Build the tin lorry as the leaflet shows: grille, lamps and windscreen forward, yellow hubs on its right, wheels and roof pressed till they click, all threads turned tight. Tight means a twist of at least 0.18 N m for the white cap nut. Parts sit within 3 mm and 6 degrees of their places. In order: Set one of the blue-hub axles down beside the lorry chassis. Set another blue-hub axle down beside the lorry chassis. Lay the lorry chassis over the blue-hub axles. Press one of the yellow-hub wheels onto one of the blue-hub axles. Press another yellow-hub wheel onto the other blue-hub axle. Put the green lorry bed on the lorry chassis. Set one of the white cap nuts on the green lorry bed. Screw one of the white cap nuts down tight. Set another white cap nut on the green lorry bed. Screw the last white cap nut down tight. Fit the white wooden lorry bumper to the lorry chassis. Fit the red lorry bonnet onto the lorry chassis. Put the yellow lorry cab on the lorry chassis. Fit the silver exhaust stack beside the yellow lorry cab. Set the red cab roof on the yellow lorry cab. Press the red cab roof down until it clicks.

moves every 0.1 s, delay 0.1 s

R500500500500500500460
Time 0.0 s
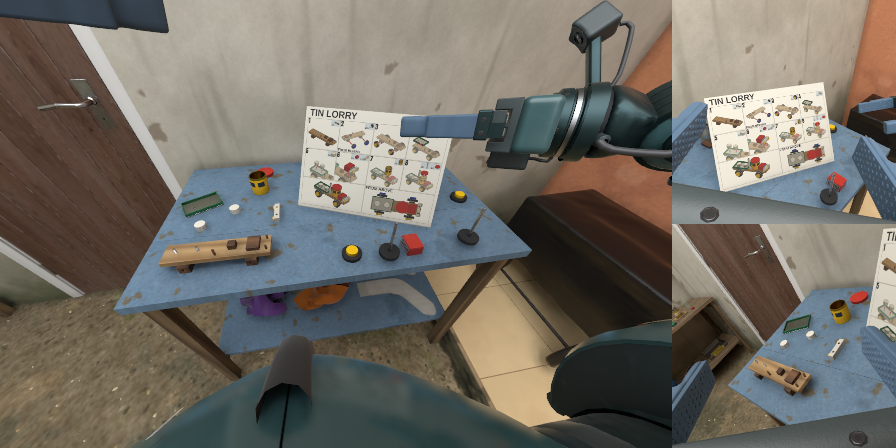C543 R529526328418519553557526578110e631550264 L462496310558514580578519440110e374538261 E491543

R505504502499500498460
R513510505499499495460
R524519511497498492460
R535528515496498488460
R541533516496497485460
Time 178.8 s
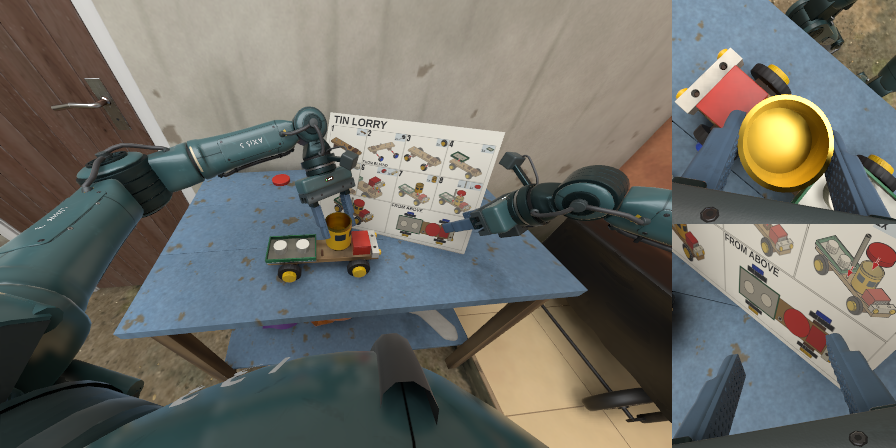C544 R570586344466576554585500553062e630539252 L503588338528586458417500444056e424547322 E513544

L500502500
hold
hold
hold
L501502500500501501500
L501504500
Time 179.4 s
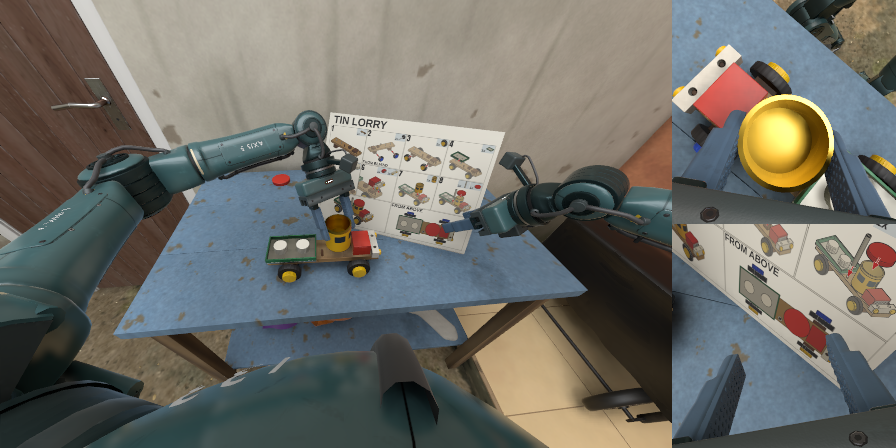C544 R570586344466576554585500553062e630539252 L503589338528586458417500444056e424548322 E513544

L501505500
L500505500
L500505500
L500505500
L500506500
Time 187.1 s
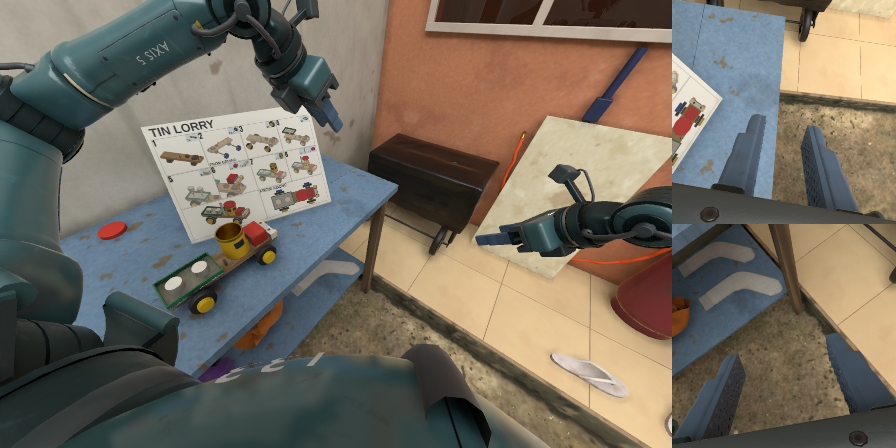C544 R590586329476576560593500536062e632539227 L506539362547579540566500425028e413524325 E524544

E593500
E562500
hold
hold
hold
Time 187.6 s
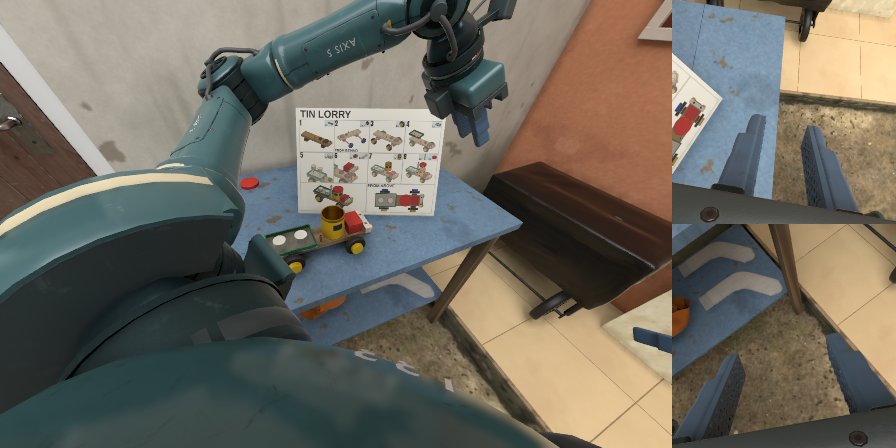C544 R624586281505576564600500492062e618539171 L562539347560579516527500404028e462524354 E549544

hold
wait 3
L500500501
L499500503499500500500
L498500507498500499500
L497500511497499498500e496509501
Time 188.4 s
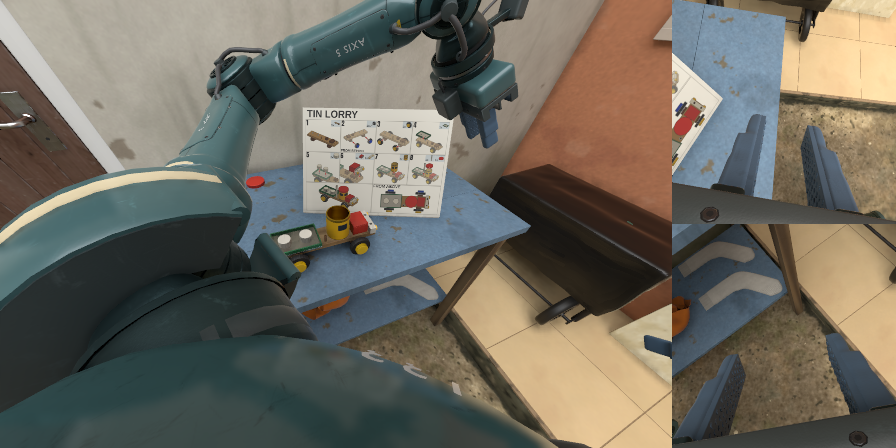C544 R625586279506576564600500491062e617539169 L564539347560579515525499403028e464524355 E550544

L495500516497499498500e495515502
L493500521496499498500e493514501
L491501526495498498500e492516501
L487502530495498497500e488517500
L483504534495497497500e485516499
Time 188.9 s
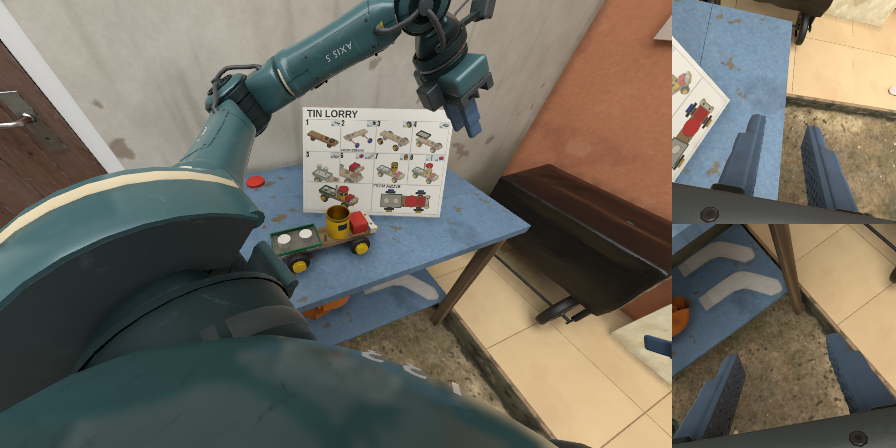C544 R625586279506576564600500491062e617539169 L561539357562577510527491404028e460531355 E550544

L478505539495496497500e483518498
L473506542495496496500
L467507544495496496500
L461507546496495497500
L456509547497494497500
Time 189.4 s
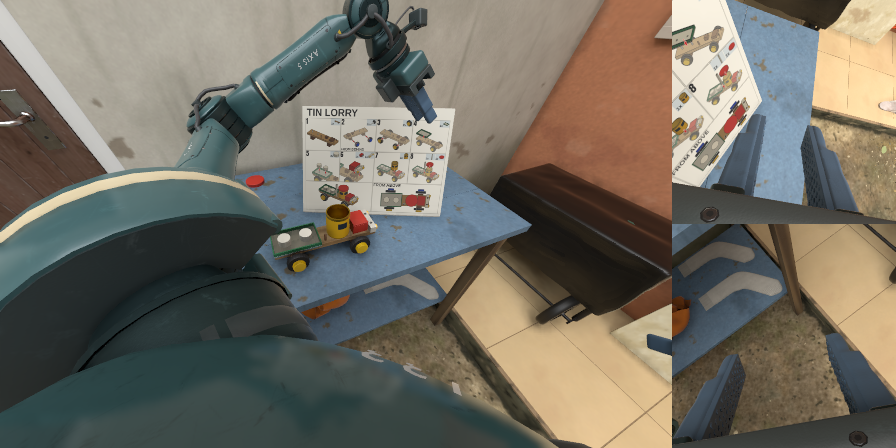C544 R625585279506576564600500491062e617538169 L547541379567574507532480408028e449538353 E550544

L451508546499493497500
L447506544500493497500
L446505543501492498500
L447504542503491498500
L447502539504491498500
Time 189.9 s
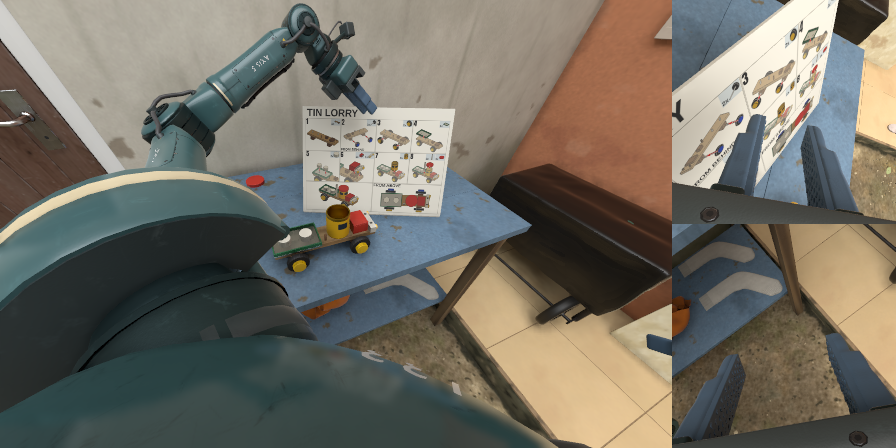C544 R625585279506576564600500491062e617538169 L519545404570570514543476413028e433538347 E550544

L447500536505491500500
L448498532506491501500
L450496528506491501500e486494490
L452494525506492501500e488493492
L457492520506494502500e492494494
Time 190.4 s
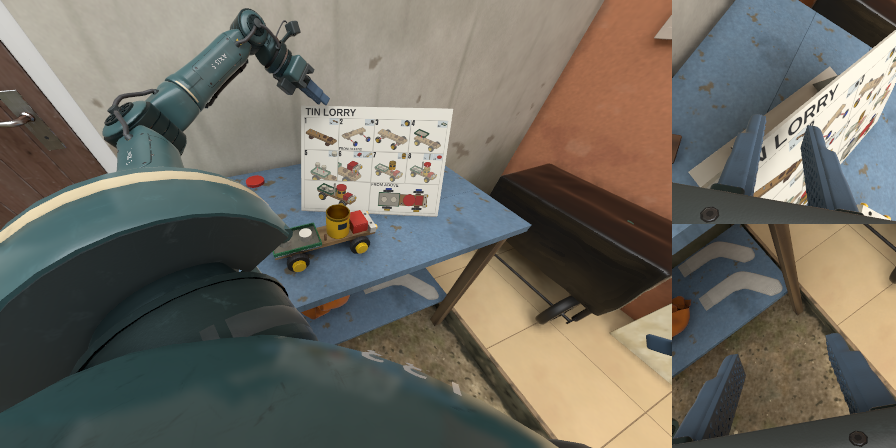C544 R625585279506576564600500491062e617539169 L490545423566567533557483419028e424536342 E550544

L462491517506495502500e495496496
L467490514506495502500e496497497
L471491512505496503500e498498498
L476491509504497502500e500499500
L482492507504498502500e501500500
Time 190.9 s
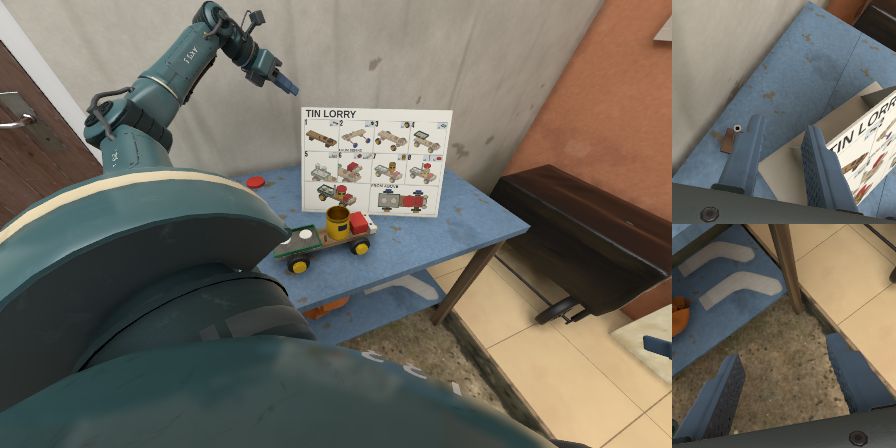C544 R625586279506576564600500491062e617539169 L469541432560565546565494424028e421535340 E550544

L486493506503498502500e501500501
L490495504502498501500e501499500
L494497502e500500500
L497499501e500500500
Le501500501
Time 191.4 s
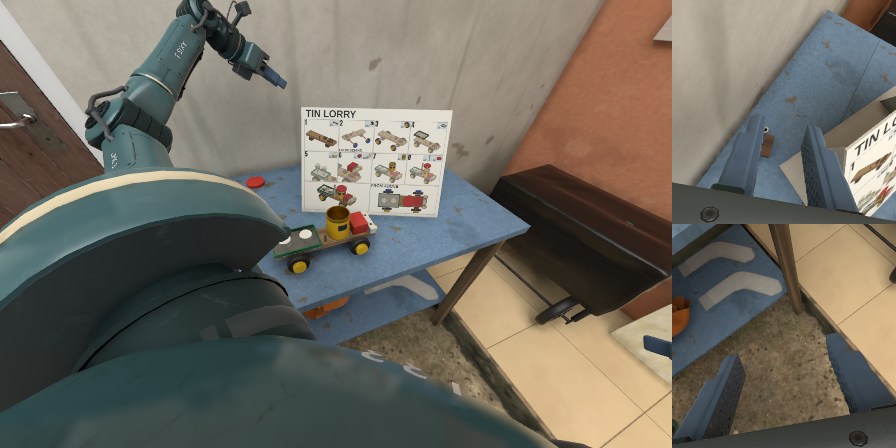C544 R625586279506576564600500491062e617539169 L462538434557564551567499426028e421535340 E550544

Le500500500
L500500500e500500500
Le500500500
Le500500500
Le500500500
L502499500e501500501
L503499500e503504503
L502499500e502504503
Le500502501
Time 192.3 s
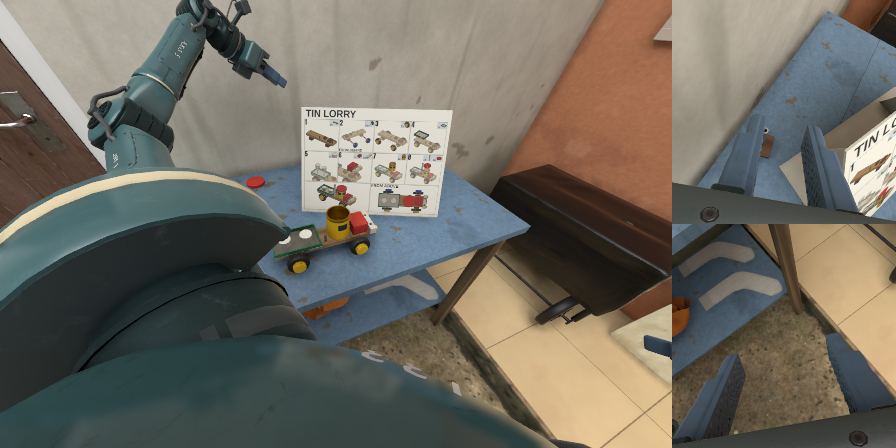C544 R625586279506576564600500491062e617539169 L463537435557564551567499426028e422535340 E550544

hold
hold
hold
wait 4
L500511501500501500500
L499523503
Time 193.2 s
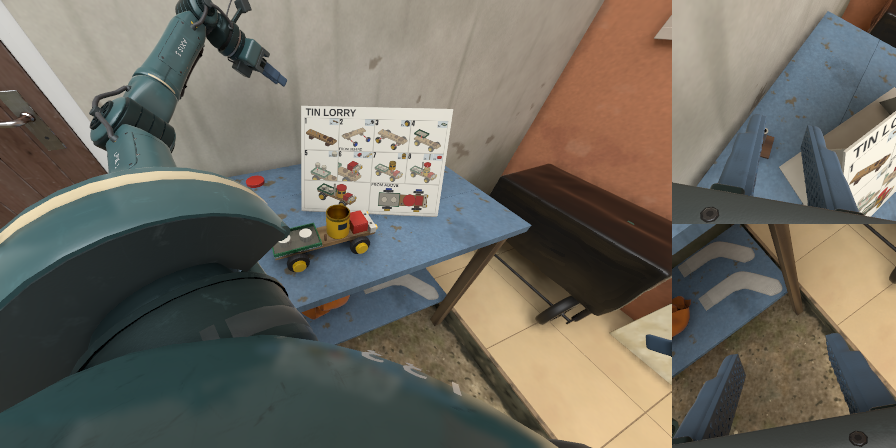C544 R625585279506576564600500491062e617539169 L463536435557564551567499426028e422535340 E550544

L498531504500502500500
L498534504
L499535504501502501500
L499535503
L500535504500502500500
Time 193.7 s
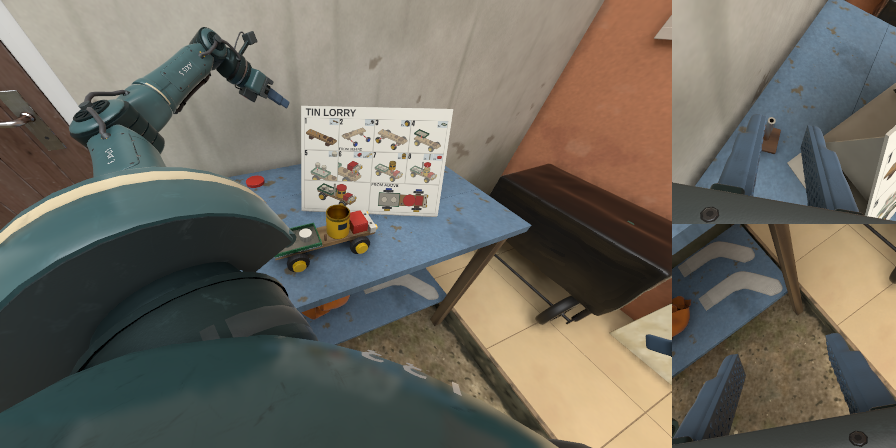C544 R625585279506576564600500491062e617539169 L462552437558564550565500424028e419535337 E550544

L501534505
L504532506500501500500
L506528506
L509526507
L511524508
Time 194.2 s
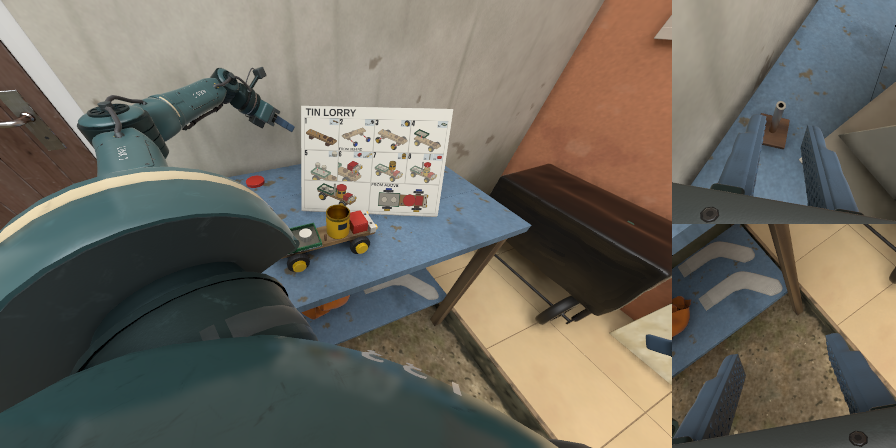C544 R625585279506576564600500491062e617539169 L464571440560564548563500422028e420536339 E550544

L511522508
L509518507
L506511504
hold
hold
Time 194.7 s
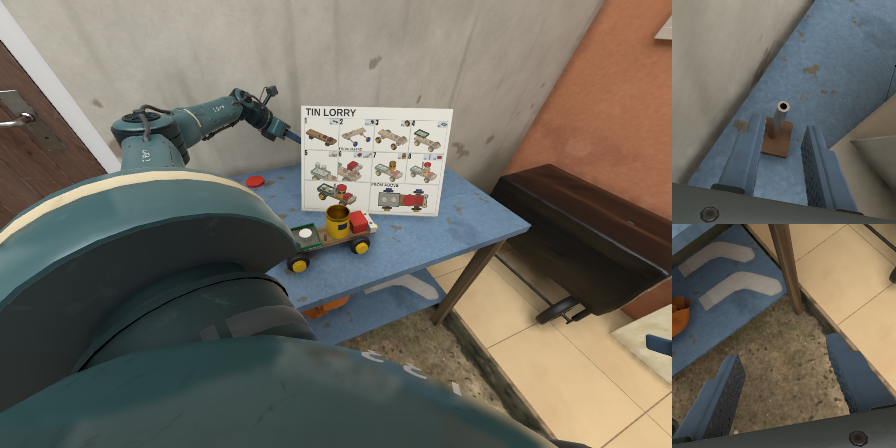C544 R625585279506577564600500491062e617539169 L469581443560564548563500422028e426540343 E550544

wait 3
L499500500
L497502500
L497502500
hold
hold
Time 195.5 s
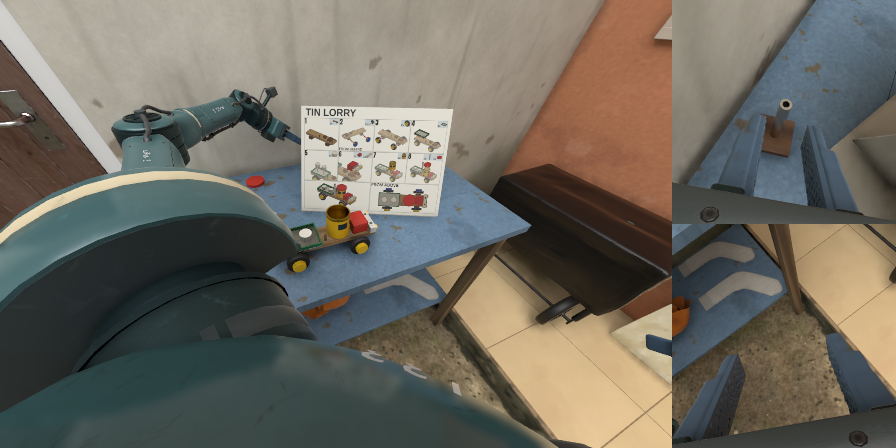C544 R625585279506576564600500491062e617539169 L468582443560564548563500422028e426540343 E550544

L505505503500501500500
L510511507
L514515509
L514516510
L512515509
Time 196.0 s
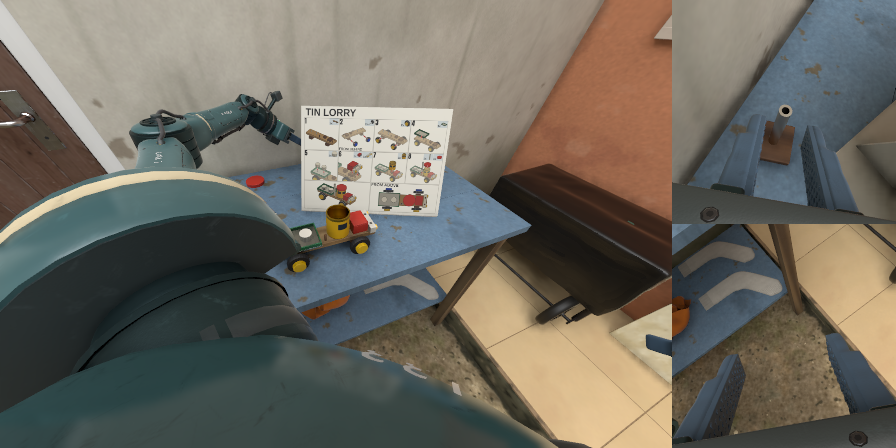C544 R625585279506577564600500491062e617539169 L472586446560564548562500422028e430543345 E550544

L511514508
L509512507
L507510506
L504506503
hold
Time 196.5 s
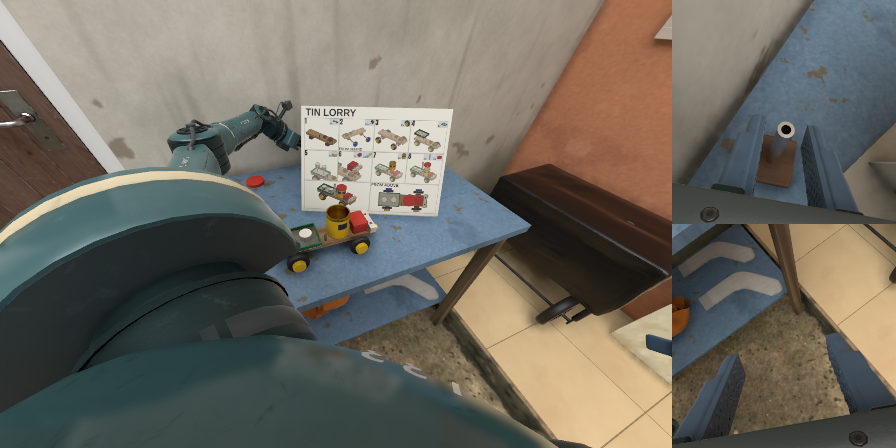C544 R625585279506576564600500491062e617539169 L477593450560564548562500422028e440548350 E550544

L500500500
L500500500500500500472
hold
L500500500
hold
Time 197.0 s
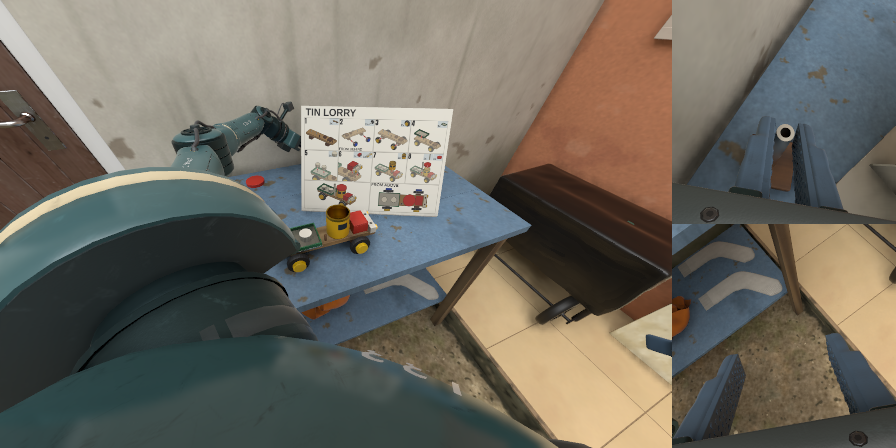C544 R625585279506576564600500491062e617539169 L478593450560564548562500422012e440548350 E550544

hold
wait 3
L500489500
L500479500
L500476500
L500478501
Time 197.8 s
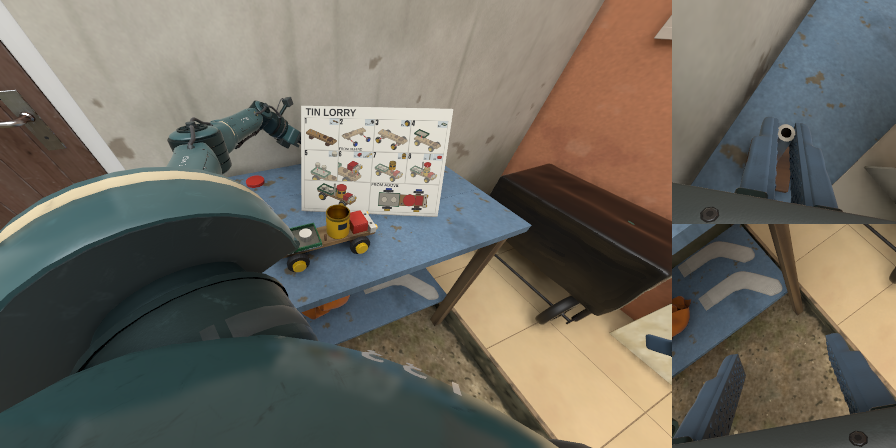C544 R625585279506576564600500491062e617539169 L478589450560564548562500422011e439547350 E550544

L500487500
L500496500
hold
hold
hold
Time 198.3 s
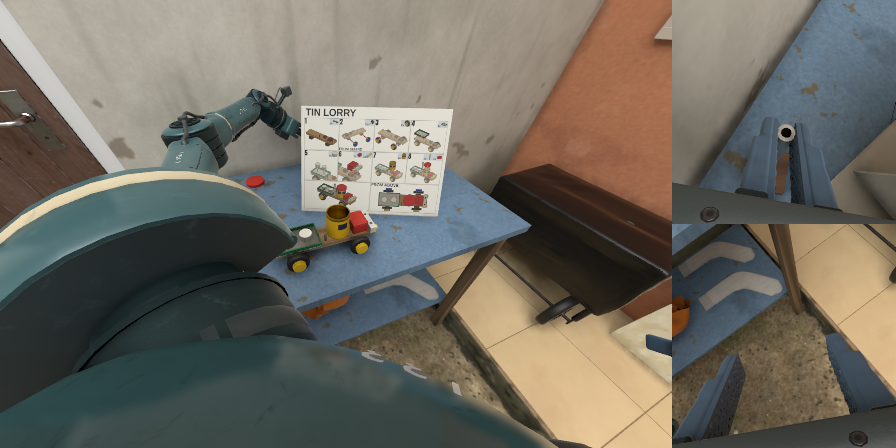C544 R625585279506576564600500491062e617539169 L477583450560564548562500422011e439545349 E550544

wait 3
Le501504501
hold
Le501508499
hold
Le502508500
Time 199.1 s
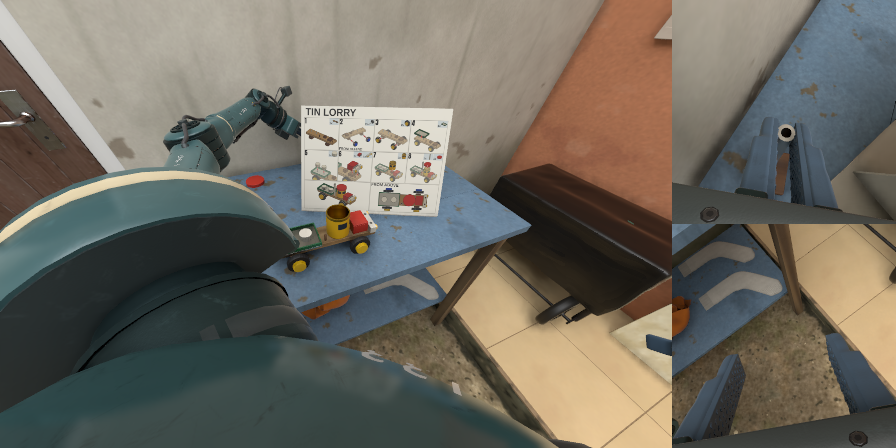C544 R625585279506576564600500491062e617538169 L478583450560564548562500422011e439547349 E550544

Le503509500
Le504510500
Le505511500
hold
Le506509501
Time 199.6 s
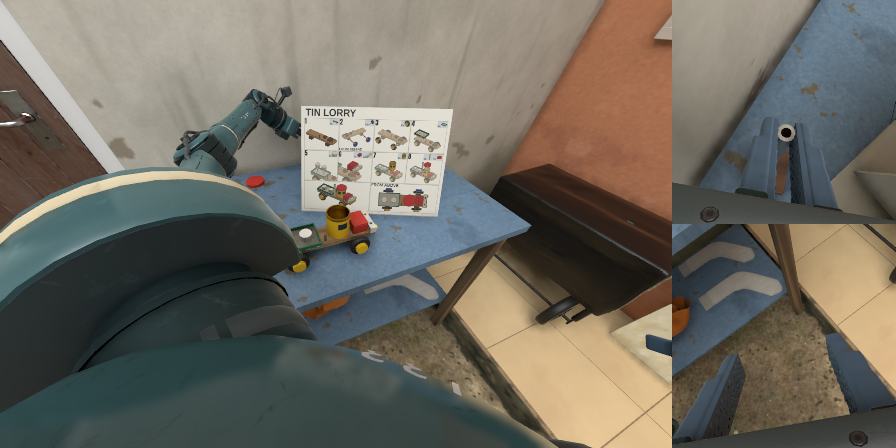C544 R625585279506576564600500491062e617539169 L478583450560564548562500421011e441552349 E550544

L500499500500500500500
Le508509501
Le510510502
Le509509501
Le509508501
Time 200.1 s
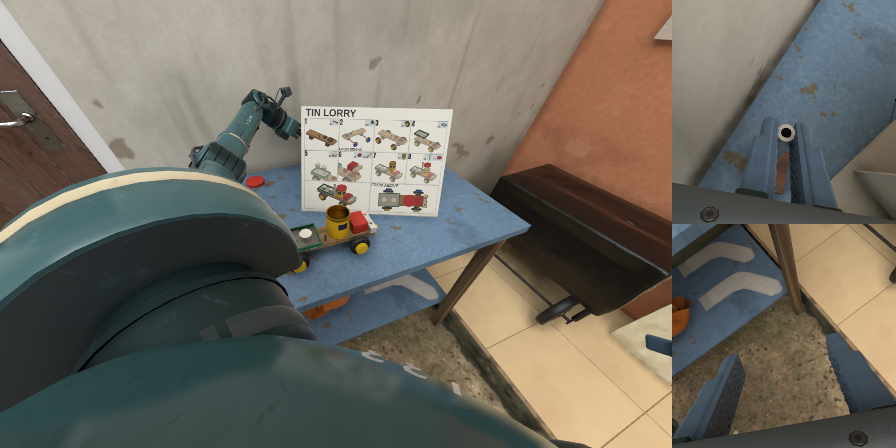C544 R625585279506576564600500491062e617539169 L478583450560564547562500421011e445557350 E550544

Le509506502
Le508504502
hold
hold
hold
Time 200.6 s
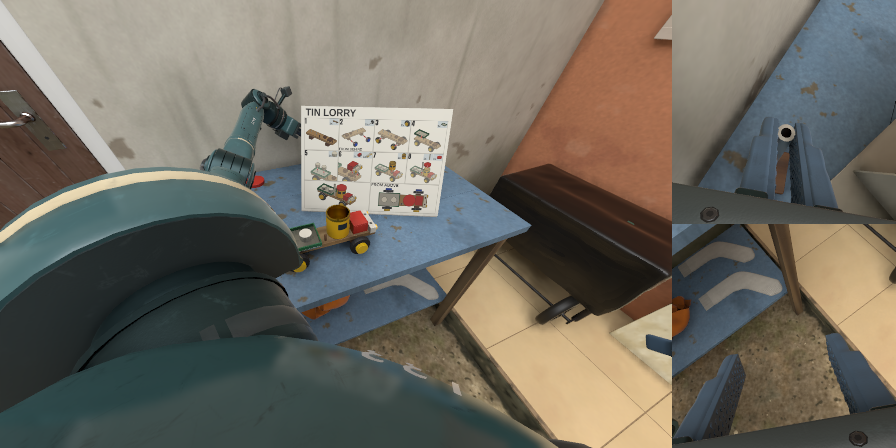C544 R625585279506576564600500491062e617539169 L478583450560564547562500422011e449559350 E550544

L491499493500502500500
L481498484500505500500
L470497473500508500500e472511486
L463496464500511500500e467511482
L460494458499513499500e467509479
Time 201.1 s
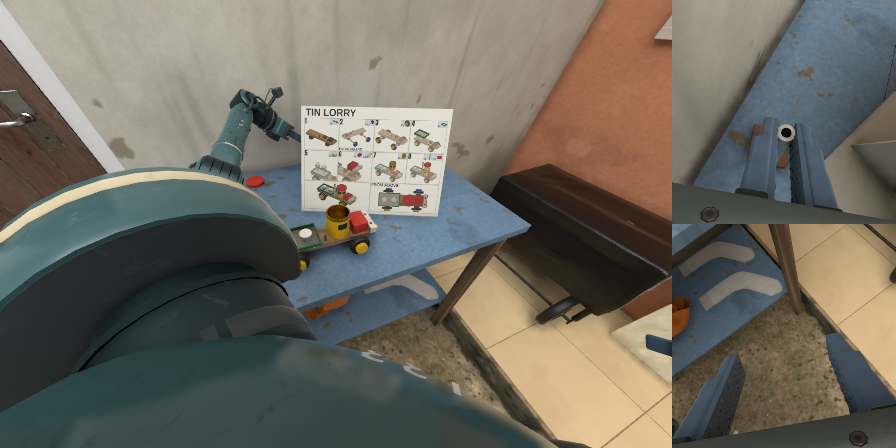C544 R625585279506576564600500491062e617539169 L470582444563564543557500418011e441563346 E550544

L461493454499513499500e471511479
L469493448500514500500e478518478
L477492443500515500500
L486492440499514500500e482520473
L495491438499514500500e476516468
